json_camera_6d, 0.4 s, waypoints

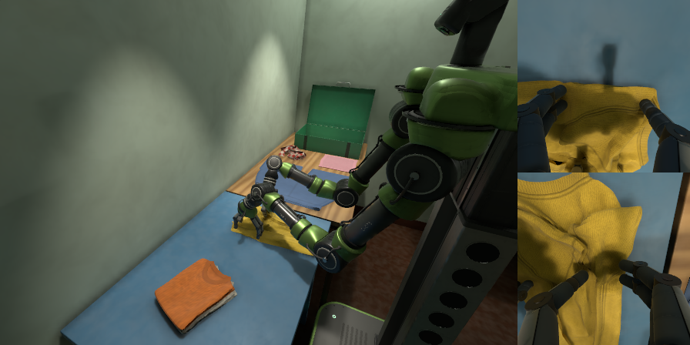R 43 187 1166, -1 87 49, 40 -44 80, 43, tips 0 -30 145, 12 30 147, -12 29 146. L -51 261 1074, -2 89 46, -89 -23 40, 104, tips 0 61 146, 12 -60 147, -12 -60 146. Base. Camera 742, 2 -89 -46
{"right": {"position": [0.043, 0.187, 1.166], "rotation": [-0.917, -0.201, 0.343, 0.398, -0.445, 0.802], "gripper": 0.043, "thumb": [0.000, -0.030, 0.145], "index": [0.012, 0.030, 0.147], "middle": [-0.012, 0.029, 0.146]}, "left": {"position": [-0.051, 0.261, 1.074], "rotation": [-0.460, 0.395, -0.795, -0.888, -0.229, 0.400], "gripper": 0.104, "thumb": [0.000, 0.061, 0.146], "index": [0.012, -0.060, 0.147], "middle": [-0.012, -0.060, 0.146]}, "base": [0.000, 0.000, 0.000]}

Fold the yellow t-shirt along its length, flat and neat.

{"right": {"position": [0.043, 0.198, 1.172], "rotation": [-0.916, -0.200, 0.347, 0.400, -0.440, 0.804], "gripper": 0.043, "thumb": [0.000, -0.030, 0.145], "index": [0.012, 0.030, 0.147], "middle": [-0.012, 0.030, 0.146]}, "left": {"position": [-0.052, 0.263, 1.074], "rotation": [-0.467, 0.395, -0.791, -0.884, -0.232, 0.406], "gripper": 0.088, "thumb": [0.000, 0.051, 0.147], "index": [0.012, -0.052, 0.148], "middle": [-0.012, -0.051, 0.147]}, "base": [0.000, 0.000, 0.000]}
